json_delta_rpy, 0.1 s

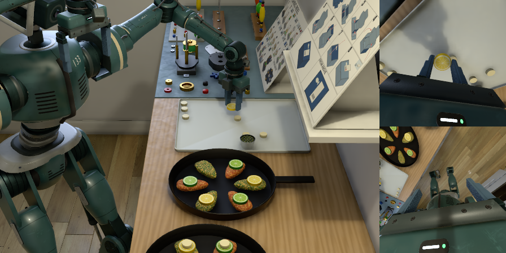R 346 -67 475, 0 0 -100, 0 -100 0, 110. L 304 585 51, 0 0 -100, 99 -10 0, 40. Base. Camera 1304 -783 1014, -56 63 -53, 75 66 -1

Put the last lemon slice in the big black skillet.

{"left": {"position": {"x": 9.2, "y": -19.6, "z": 5.8}, "grip": 0.35}}
